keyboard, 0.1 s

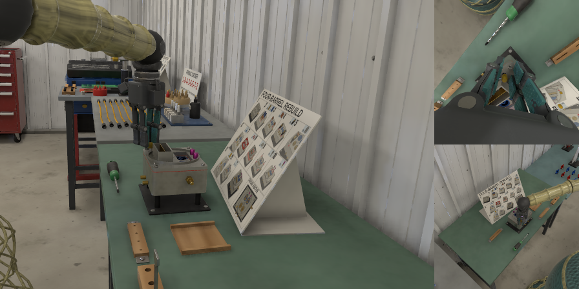R -170 271 1052, 0 100 -1, 68 1 74, 22. Base. Camera 413, 1 26 97, 100 -6 0

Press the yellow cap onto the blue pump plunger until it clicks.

> r4 s1
